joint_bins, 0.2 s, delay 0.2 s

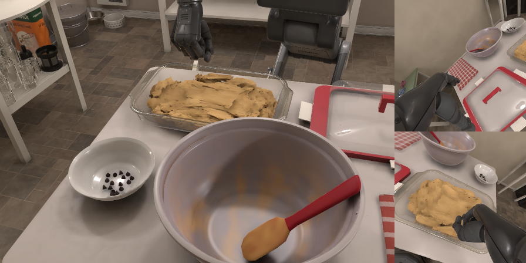R joints 110 45 -91 106 -96 74 -114, 516 -127 90, -26 20 -95, 97 4 -26, 0, tips 34 65 102, 20 42 63, 5 40 64, -10 38 59, -22 37 55. L joints 142 71 -87 96 92 -97 26, 458 401 319, 0 0 -100, -100 0 0, 96, tips 15 12 123, 21 -106 124, 4 -106 125, -13 -107 122, -28 -104 102. Torso joints 174. Base. Camera 1280 257 558, -68 -37 -64, -44 90 -6

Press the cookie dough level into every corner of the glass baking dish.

114 126 121 131 110 118 136 0 128 128 128 128 128 128 128 128 128 128 128 128 128 128 128 128 128 128 128 128 128 128 255 128 128 128 128 128 128 128 128 128 128 128 128 128 128 128 128 128 128 128
